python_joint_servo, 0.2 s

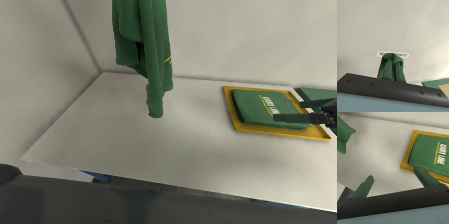R joints 106 91 -62 135 -88 65 -162, 429 -326 277, 56 31 -76, 49 -87 1, 110. L joints 151 14 -37 63 50 -82 21, 556 132 826, 94 -34 -7, -34 -94 -1, 6. Torso joints 417. Base. Head 6 50. Camera 186 8 519, 64 6 -76, 10 -100 0
right.servo_j([1.849, 1.588, -1.075, 2.361, -1.542, 1.126, -2.834])
right.gripper.move(0.110)
left.servo_j([2.627, 0.243, -0.645, 1.096, 0.877, -1.436, 0.361])
left.gripper.move(0.006)
torso.move(0.417)
base.move(0.000, 0.000, 0.000)
head.move(0.099, 0.869)

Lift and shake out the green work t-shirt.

right.servo_j([1.840, 1.576, -1.142, 2.349, -1.567, 1.107, -2.836])
left.servo_j([2.554, 0.232, -0.619, 1.097, 0.851, -1.437, 0.350])
left.gripper.move(0.007)
torso.move(0.442)
